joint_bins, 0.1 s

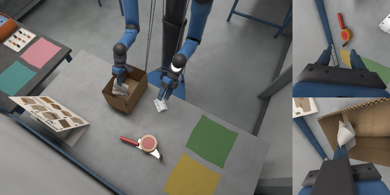R joints -22 4 116 -3 -92 112, 514 -50 246, 46 13 -88, -89 4 -46, 3. L joints 6 -14 135 4 -74 65, 485 240 293, 74 0 -67, -63 34 -70, 59. Torso joints 827. Base. Camera 894 430 1239, -34 -26 -90, -52 85 -5

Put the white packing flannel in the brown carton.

130 130 119 131 131 126 0 128 128 128 128 128 128 159 128 128 128 128
